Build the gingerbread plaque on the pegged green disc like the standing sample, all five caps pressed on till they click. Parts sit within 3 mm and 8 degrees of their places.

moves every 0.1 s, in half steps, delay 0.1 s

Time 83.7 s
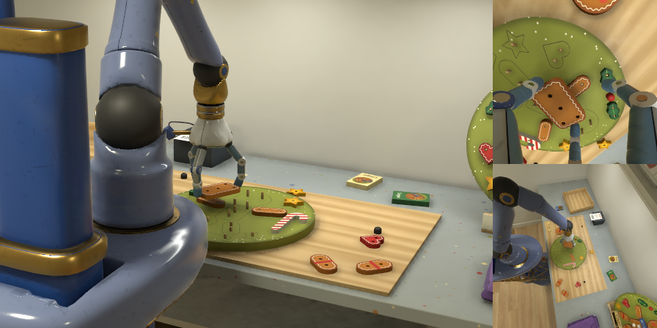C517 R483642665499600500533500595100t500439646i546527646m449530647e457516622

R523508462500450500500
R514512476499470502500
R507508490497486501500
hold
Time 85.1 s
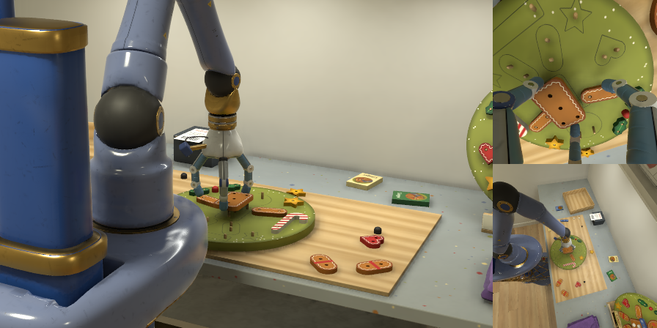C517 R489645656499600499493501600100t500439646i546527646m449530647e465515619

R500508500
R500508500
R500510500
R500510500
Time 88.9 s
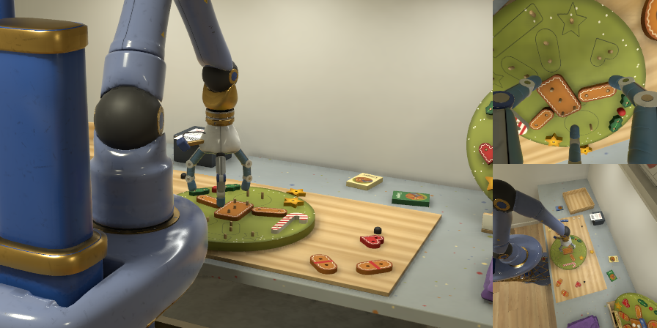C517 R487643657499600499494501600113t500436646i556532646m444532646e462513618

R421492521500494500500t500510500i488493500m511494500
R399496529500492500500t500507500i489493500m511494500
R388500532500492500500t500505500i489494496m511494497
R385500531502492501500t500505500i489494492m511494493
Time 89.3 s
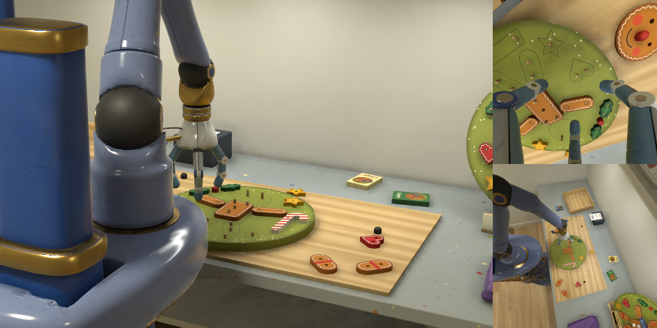C517 R472642661500600499490501599086t500447646i542524646m456525646e454513617

R385500531501490503500t500506500i489494487m510494489
R385498531499490502500t500510496i490494491m511494490
R385498531500492500500t500512491i497498494m504498494
R385500531502492501500t500511489i497498498m503498497
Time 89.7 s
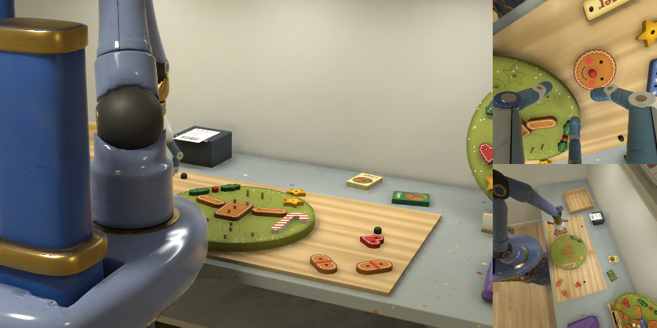C517 R445642668500600499482501598054t500458644i527516634m472516635e439515619

R387500531501490503500t500512490m503498498
R389500531501490503500t500507499i495497498
R403504526502492501500t500496504i499500500m501499500
R423510520502494501500t500497500m501500500
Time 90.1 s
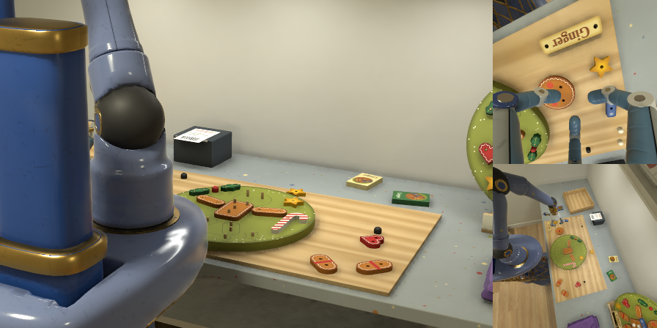C517 R424642674500600499477501597042t500470634i524514632m475515632e431519620

R451524514t500501496i501501501
R474538507t500505495
R489538504t500502498i498498499m503498499
R497528501t500505498i491494496m509494496
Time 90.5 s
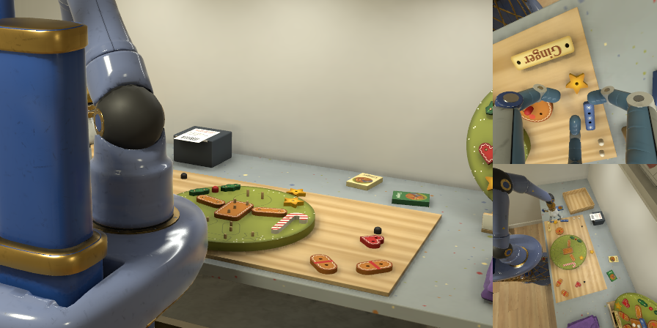C517 R413647677500600499474501597043t500469633i524514632m475515633e425524623

R503514499t500501500i501500500m499500500
R503504499t500501500
Ri505503502m495503502
R500500500
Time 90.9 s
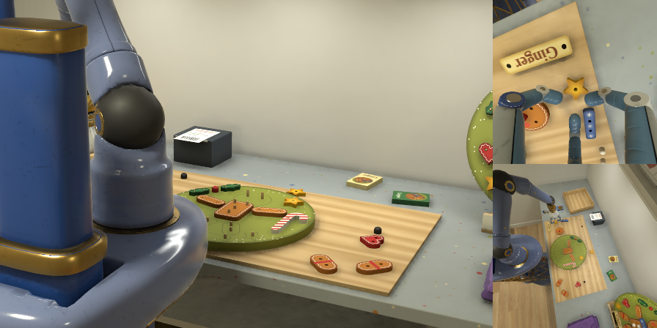C517 R412651677499600500474500597037t500472632i522513631m478513632e424526625

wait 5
R501500498
hold
hold
R498510499498498499500
R498522499498496499500
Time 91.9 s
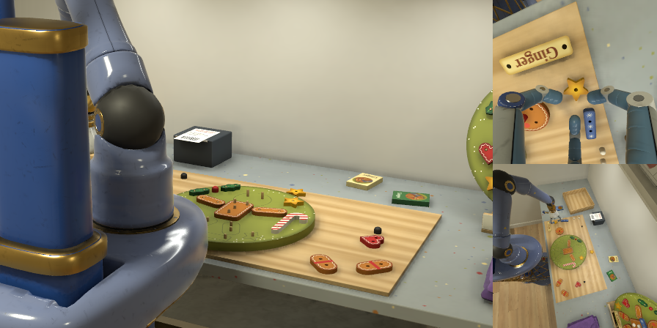C517 R412651677499600500474500597041t500472632i524514632m476514632e424526625

R497532501
R497534501
R498528499
R498518499
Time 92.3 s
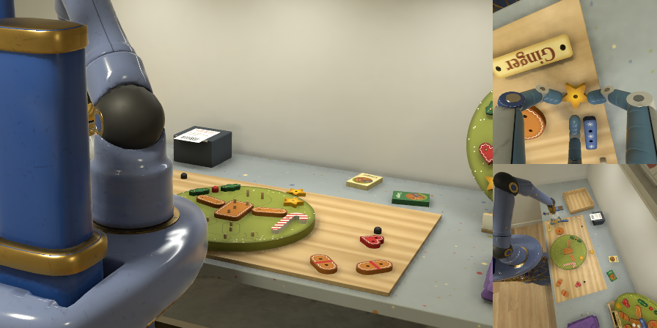C517 R412657677500600499472501596041t500472632i524514632m476514632e423531629

R501510498
hold
hold
hold
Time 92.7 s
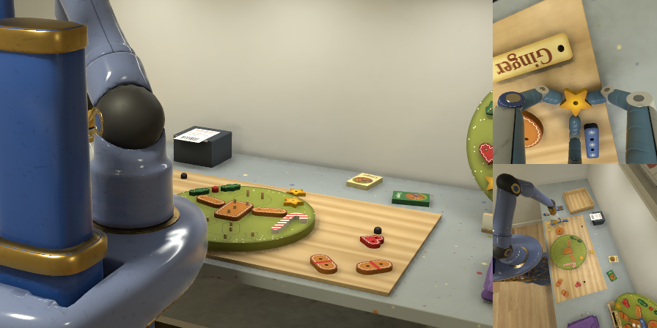C517 R412659677500600499473501596041t500472632i525514632m476514632e423532629

hold
Rt500506500i496498500m504498500
hold
Ri496498500m504498500
Rt500503500i496498500m504498500
Rt500499499i498499499m501499499
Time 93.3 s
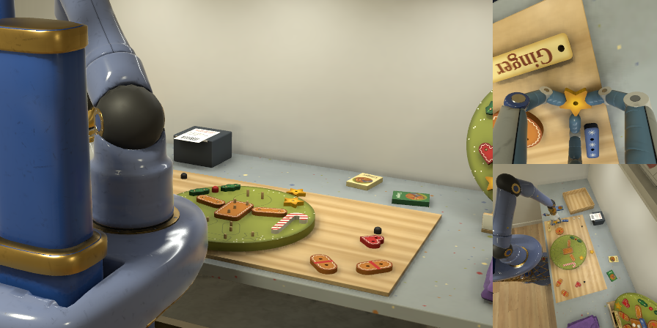C517 R412659677500600499473501596032t500477633i521512633m479512633e423532629

Rm501499499
hold
R500502500i500500499
R500504500i499500499
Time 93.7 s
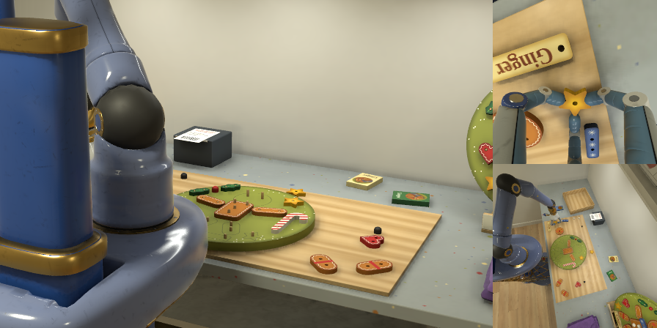C517 R412659677500600499473501596032t500476632i521512632m479512632e423532629

R500504500
R500498500i499500500
R500486500
R500470500
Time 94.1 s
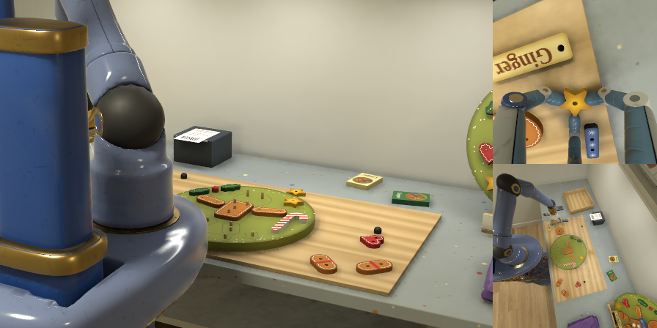C517 R412659677500600499472501596033t500476632i521512632m479512632e423531629

R501454498
R507448495500498500500
R520450485500496500500
R540464473498494499500
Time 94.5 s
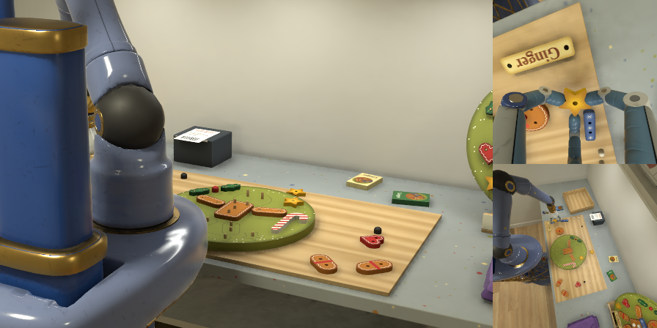C517 R413650676500600499471500596033t500476632i521512632m479512632e425526626

R561478461498490499500e531464477
R577490451500488500500e539466479
R585496444500486500500
R590500439498484499500
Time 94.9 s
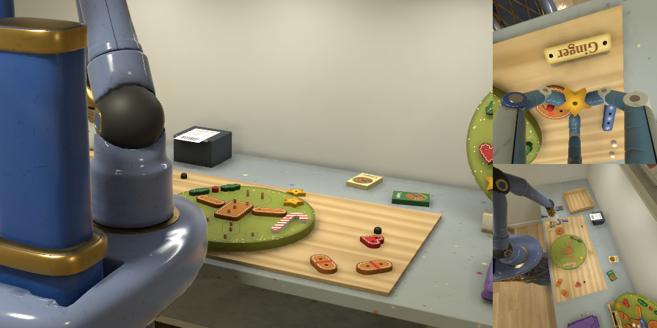C517 R426646668499600500464500593033t500476632i521512632m479512632e432518620

R592500438498484499500
R592500438498486499500
R590498439498486499500
R589500441498486499500
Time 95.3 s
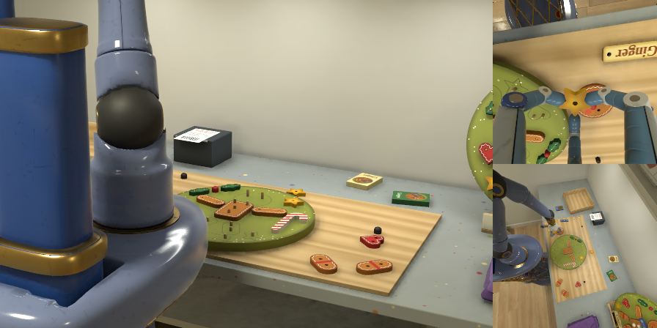C517 R445646654499600500454500589033t500476632i521512632m479512632e444512616

R588500443498486499500
R575504452499488497500
R557514461499490497500
R535520475498494499500
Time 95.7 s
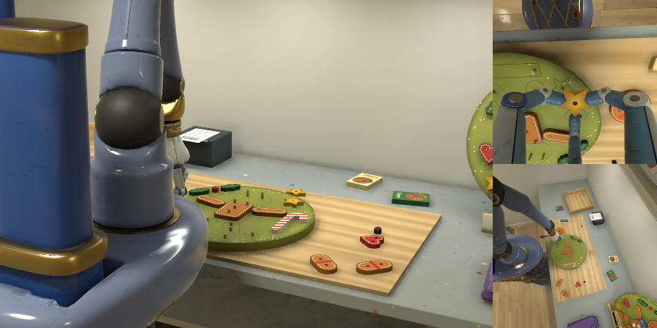C517 R462646643500600500446500584033t500476632i521512632m479512632e455509612

R520520487
R507514495
hold
R500502500
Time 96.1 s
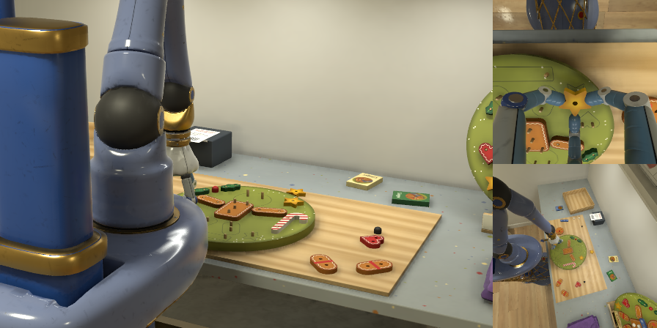C517 R466650641500600499444501583033t500476632i521512632m479512632e460511614

hold
hold
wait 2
R500502500500498500500
R499504502
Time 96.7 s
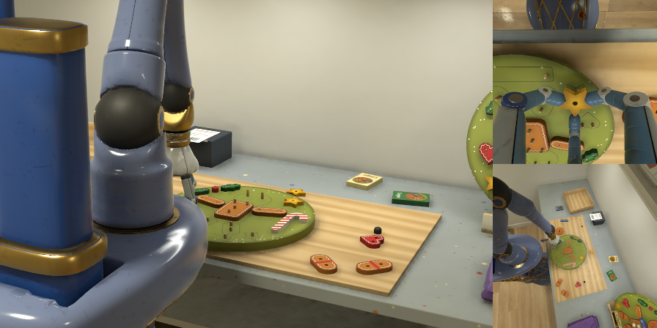C517 R466650641500600499444501583033t500476632i521512632m479512632e459511614

R499506502
R500506500502500501500
R500508500
R500508500
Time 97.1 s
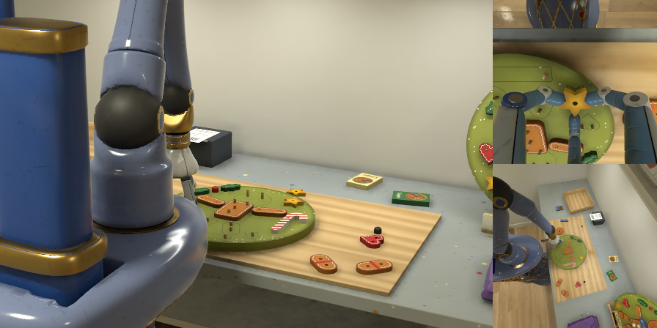C517 R466651641500600499444501583033t500476632i521512632m479512632e460512616

R500508500
R500508500
R500508500
R500508500
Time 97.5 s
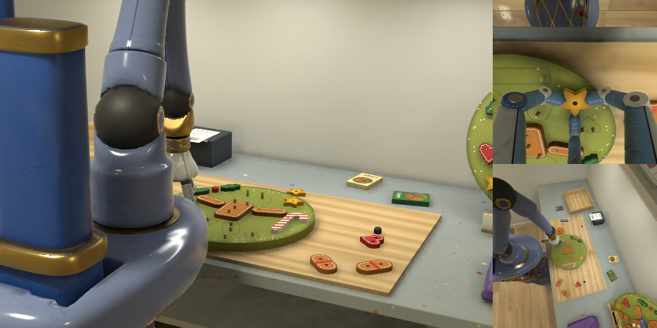C517 R465653641499600499444500583033t500476632i521512632m479512632e461513617

hold
hold
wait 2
Rt500498501i501501500m499501500
Rt500497501i503502501m497502501
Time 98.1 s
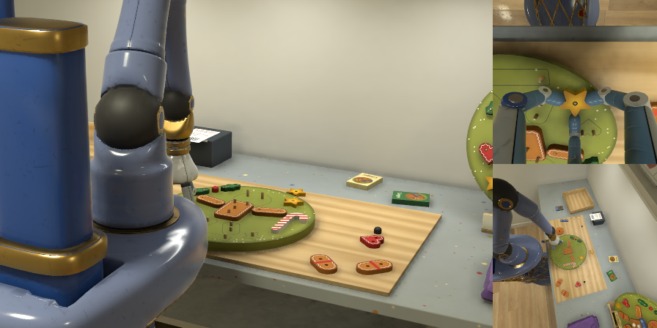C517 R465654641499600499444500583033t500476632i521512632m479512632e461514618

Rt500496501
hold
Rm498501500
Ri501501500m498501500
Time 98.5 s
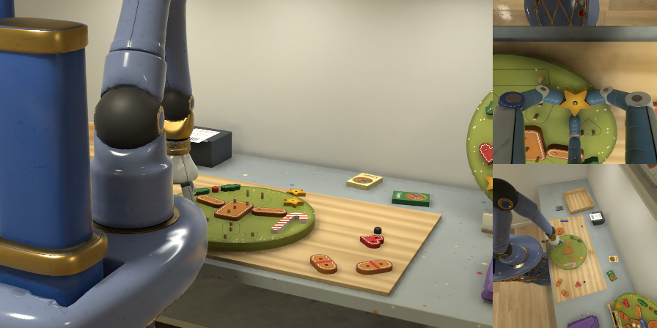C517 R465654641499600499444500583039t500471633i524514633m476513633e461513618

Rm498501500
R500496500m500501500
R500488500
R500476500
R498464504
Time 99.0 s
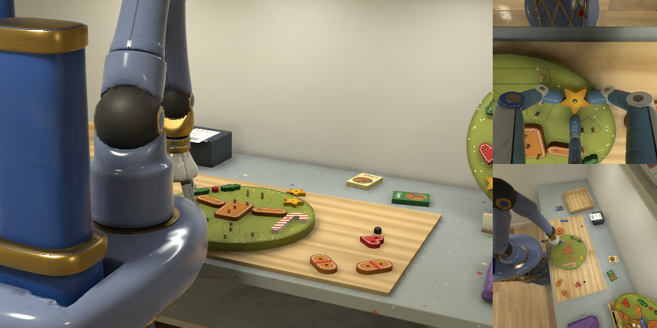C517 R465652641499600500444500583041t500471633i524514633m475515633e461513617

R497466505
R498482504
hold
hold
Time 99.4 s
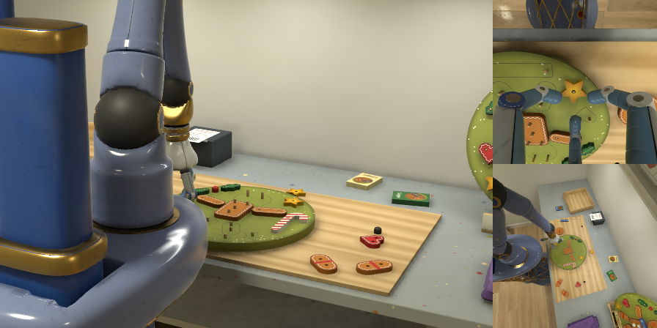C517 R465647642499600500444500583041t500471633i525514633m475515633e459509612

R492494521500498500500t500506500i496497500m504497500
R480488546500496500500
R469490572500496500500i496497500m504497500
R462496586500494500500t500503500i495498500m504497500e467522535
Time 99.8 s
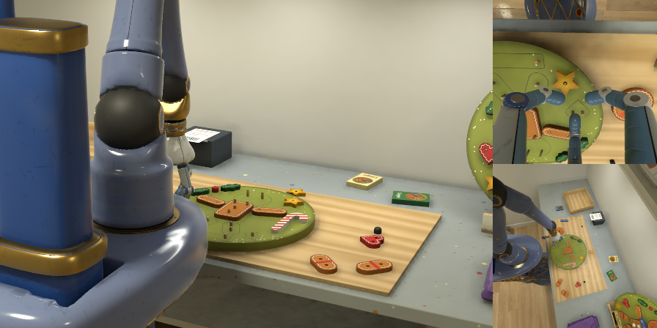C517 R462646648500600499442500582033t500476633i521512633m478512633e458509613

R460500596500494500500t500503500i496498500m504498500
R456500599500494500500t500503500
R457500601502494501500t500500499i497498499m503499499
R457500601502494501500t500504497i493496496m507496496
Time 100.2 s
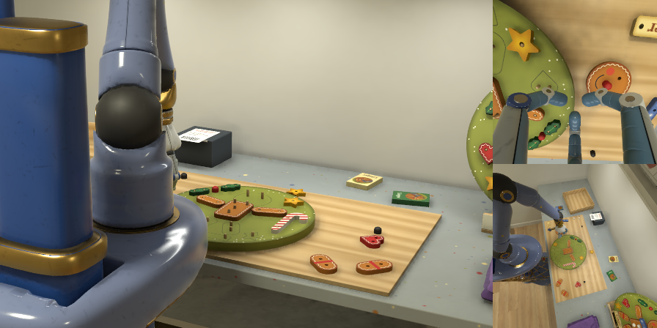C517 R454646668500600498439501579024t500480633i517510633m482510633e451515621

R457500601503494499500t500500499i498499499m501499499
R457502601503494499500t500503499i496498498m504498498
R455500601502494501500t500499502i504502502m497502502
R455500601502494501500
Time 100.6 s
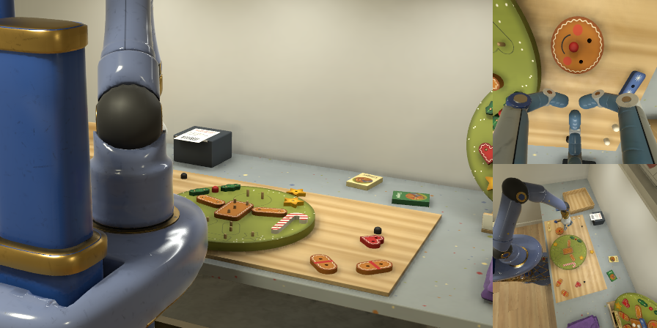C517 R445646690500600498435501576017t500482631i513508630m486508630e446525631

R456500599502494501500
R456502599502494501500
R461502594504494502500
R465504585504494500500
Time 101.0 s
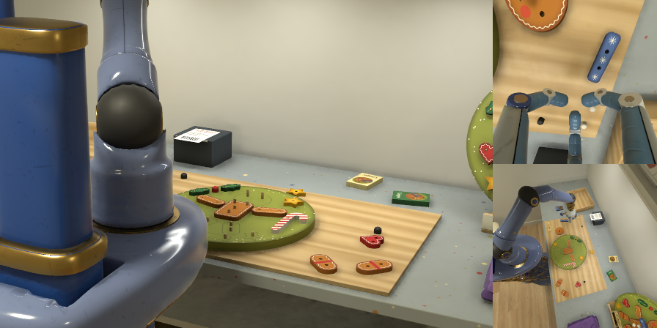C517 R434646713500600498432501573023t500480633i517510632m483510632e442544643

R473514565
R480524546502498501500
R490524526
R497520510
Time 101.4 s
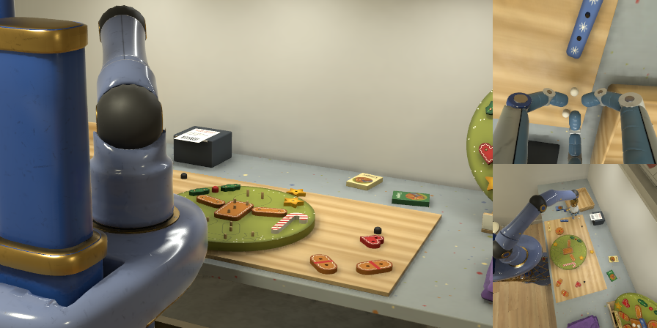C517 R430649723500600498430501572023t500480633i517510632m483510632e441557648

hold
R500504500
hold
hold
hold
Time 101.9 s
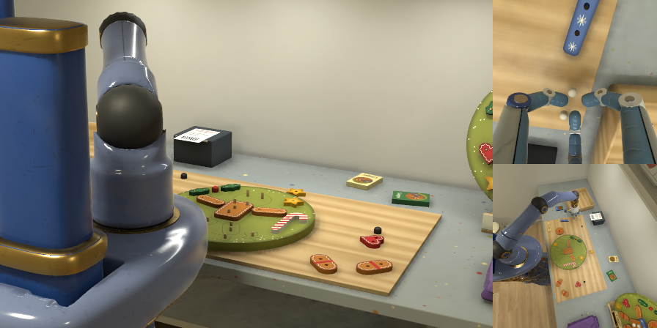C517 R430651724500600499430500572023t500480633i517510632m483510632e441560649

R504510497
R506520496
R504528495
R503530499
R501526498
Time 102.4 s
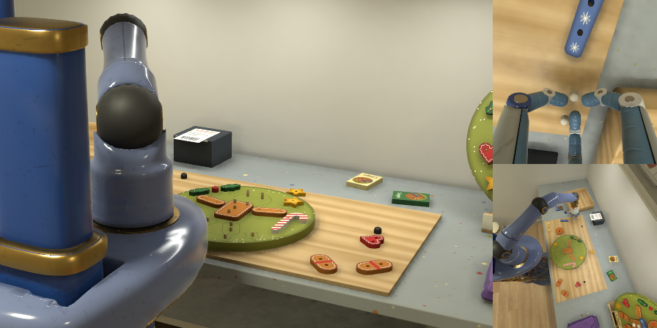C517 R431655723500600499430500572023t500480633i517510632m483510632e441561649

R501518498
R500508500
hold
hold
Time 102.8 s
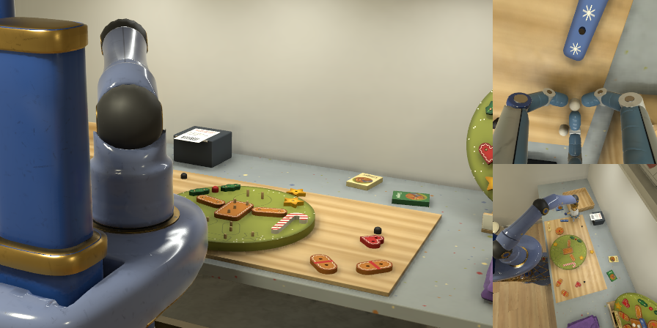C517 R431659723500600499430500572023t500480633i517510632m483510632e441564650

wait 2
R500500500t500506500i496498500m504498500
hold
Rt500505500i496498500m504497500
Rt500504500i496498500m504497500
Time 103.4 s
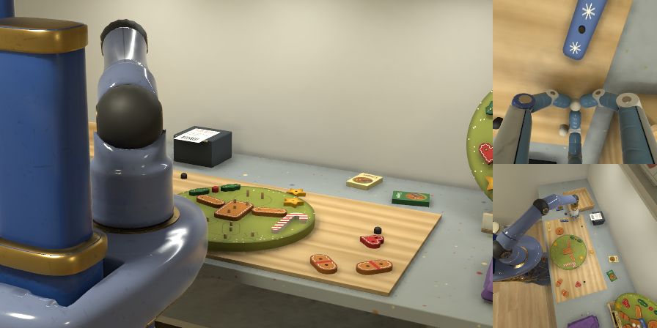C517 R431659723500600499430500572015t500486633i514508632m486508632e441564650

Rt500499500i499500500m500499500
Rt500501498i497498498m502499498
Rm503499497
Rt500503498i497498498
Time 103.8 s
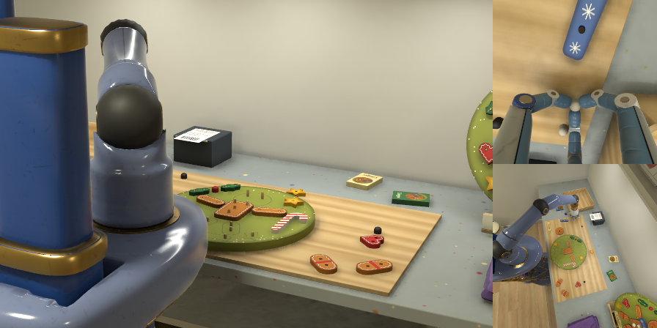C517 R431659723500600499430500572013t500486632i513507632m487507632e441564650

Rm503499499
hold
R500494500
R500486500
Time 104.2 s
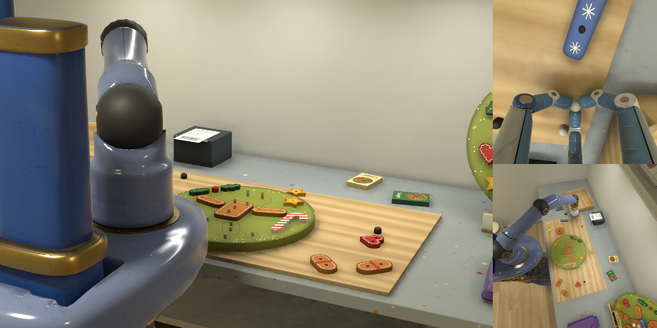C517 R431659723500600499430500572012t500487632i513507632m488507632e441564650

R501474498
R501458498
R508450493
R519450480
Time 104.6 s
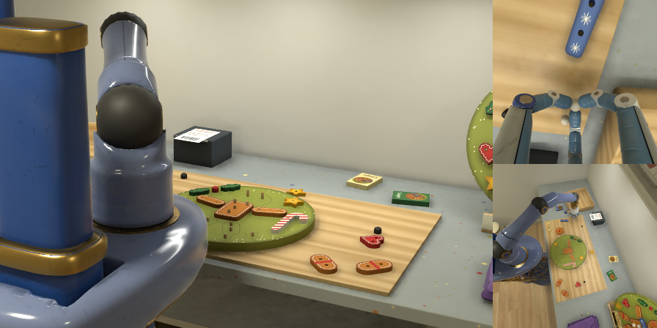C517 R431652723499600499430500572012t500487632i513507632m488508632e441560649

R535460464500502500500
R550476447500504500500
R562490432498506499500e520426468
R571496423498506499500e523432467
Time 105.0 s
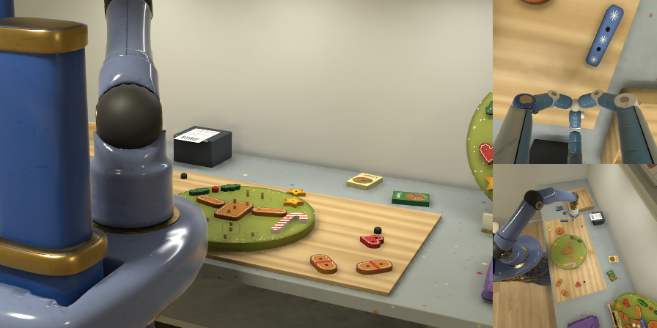C517 R439646714499600500432499573012t500487632i513507632m488508632e444546644

R575498419498506499500
R576498417497506501500
R575500419497506501500t500501500i496498498m503498498
R577500420498506499500
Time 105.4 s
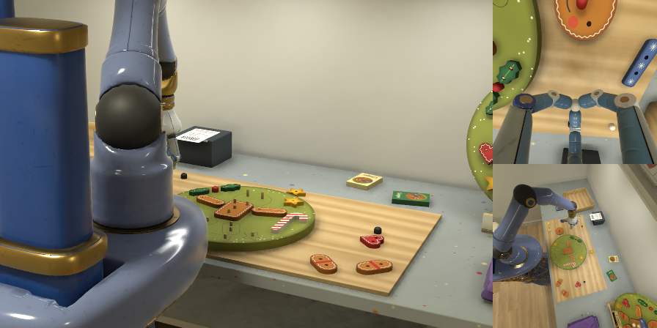C517 R455646697499600500435499576012t500487632i513507632m488508632e451531636

R577498420498506499500
R575498419498506499500
R575500419498506499500
R575500419498506499500
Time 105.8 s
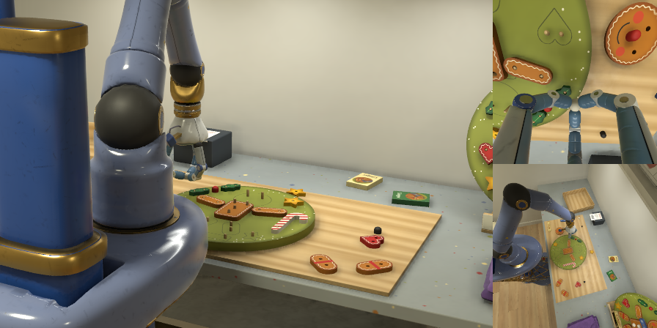C517 R471646680499600500438500579012t500486633i512507632m488507632e459522628

R575500419498506499500
R575500419497506501500
R571500423497506501500i497499498
R562502432498504499500
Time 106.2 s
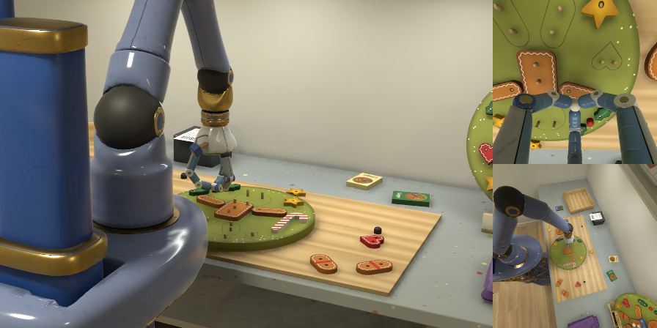C517 R486646663499600500442499581012t500486633i512507632m488507632e468517621

R548506448498504499500i498499498
R532510467
R518510482
hold
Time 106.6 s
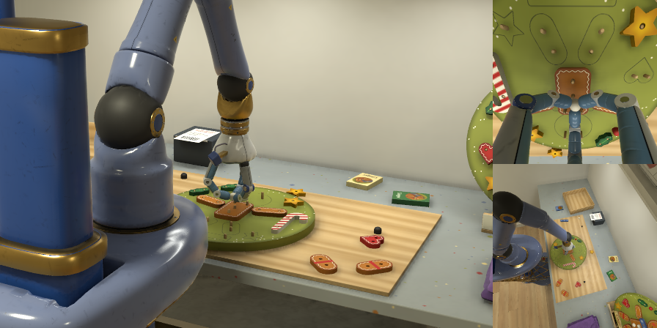C517 R495647653499600499444500583012t500486633i513507632m488507632e475515616

R501502498
R500500500
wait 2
R500502500
R499504502
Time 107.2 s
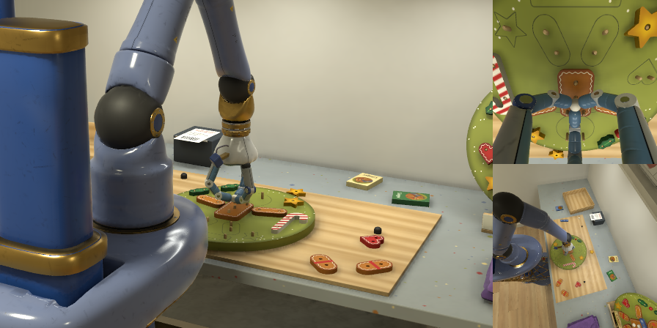C517 R496648653499600499444500583012t500486633i513507632m488507632e475515616

R499504502
R499506502
R500506500
R500508500
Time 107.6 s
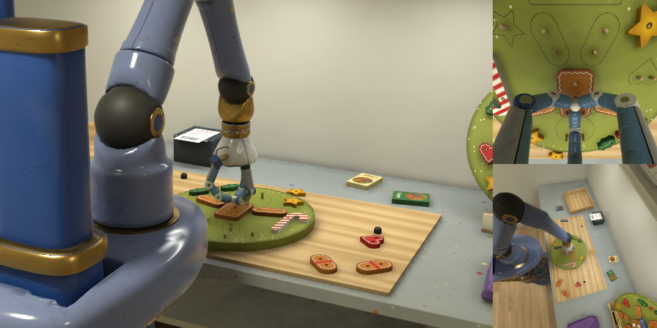C517 R495649653499600499444500583012t500486633i513507632m488507632e476516617

R500508500
R502506501i497498499
R502506501t500502499m503498498
R500508500
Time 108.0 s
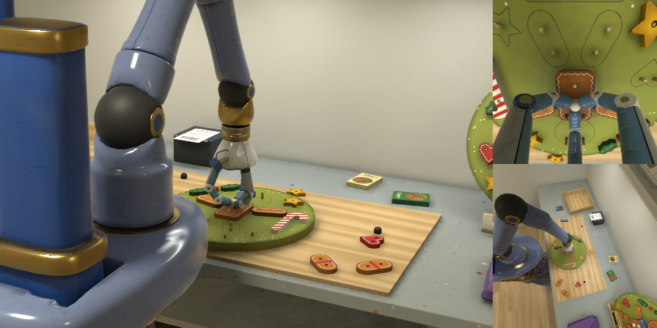C517 R496650653499600499444500583012t500486633i513507632m488507632e476517618

hold
hold
R500500500
hold
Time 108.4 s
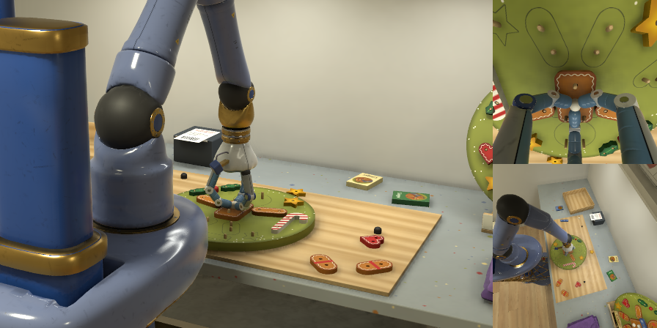C517 R496651653499600499444500583012t500486633i513507632m488507632e477518619

hold
Rt500505497i493496495m507496495
Rt500510494i488493490m512493491
R500502500t500513491i484490486m516491487
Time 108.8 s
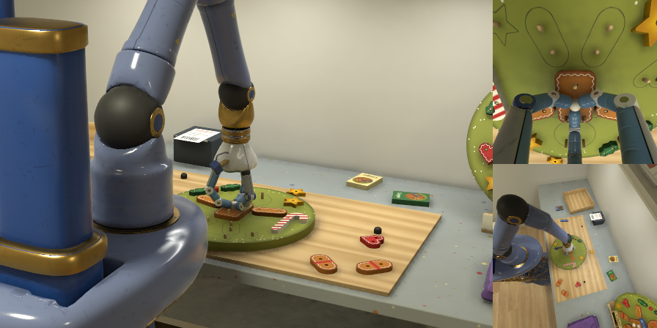C517 R496651653499600499444500583012t500487632i512507632m488507632e477518619

R500506500t500512492
R500510500
R500514500
hold
